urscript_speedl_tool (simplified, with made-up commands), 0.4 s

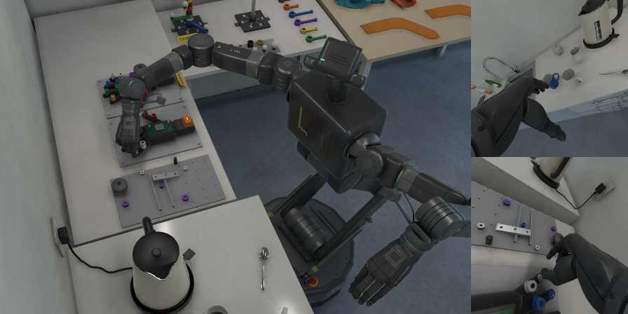R -300 1332 1070, 0 100 -6, -9 -6 -99, 12, tips 15 28 125, 16 65 125, 7 43 69, -10 40 61, -21 39 55. L 356 1051 480, 0 100 0, 83 0 55, 96, tips 15 12 123, 21 -106 124, 4 -106 125, -13 -107 122, -28 -104 102. Base. Camera 2250, 3 78 62, 100 -4 0

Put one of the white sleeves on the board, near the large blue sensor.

right: speedl(in_tool([0.053, 0.105, 0.062, 0.00, 0.00, 0.00]), a=5)
right: rq_move(221)
right: set_thumb([0.000, 0.000, 0.000])
right: set_index([0.000, 0.000, 0.000])
right: set_middle([0.000, 0.000, 0.007])
right: set_ring([0.001, -0.001, 0.004])
right: set_little([-0.001, -0.003, 0.007])
left: speedl(in_tool([-0.002, -0.001, 0.001, 0.00, 0.00, 0.00]), a=5)
left: rq_move(0)
left: set_thumb([0.000, 0.000, 0.000])
left: set_index([0.000, 0.000, 0.000])
left: set_middle([0.000, 0.000, 0.000])
left: set_ring([0.000, 0.000, 0.000])
left: set_little([0.000, 0.000, 0.000])
set_base([0.000, 0.000, 0.000])
